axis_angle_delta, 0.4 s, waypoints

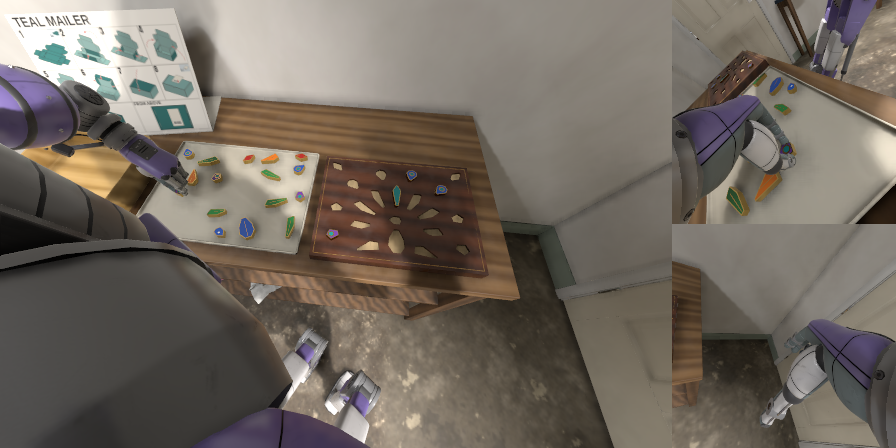R 402 -359 342, 1 0 -100, 99 -17 0, 96, tips 15 -12 123, 21 106 124, 4 106 125, -13 107 122. L 171 581 43, 0 1 -100, -27 96 1, 8, tips 15 -30 124, 16 -62 126, 6 -44 66, -10 -41 58. Base. Head 37 62. Camera 137 39 515, 38 29 -88, 61 -79 0

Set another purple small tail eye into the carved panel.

right position: 0.0 0.0 0.0
left position: 2.9 -6.3 3.0; rotation: -0.02 -0.03 1.00 5.3; gripper: 0.0; thumb: 0.2 -1.8 -0.6; index: 0.3 1.7 -0.6; middle: 0.0 0.0 -0.2; ring: 0.0 -0.1 -0.2
base: 0.0 0.0 0.0
head: -0.1 -0.1
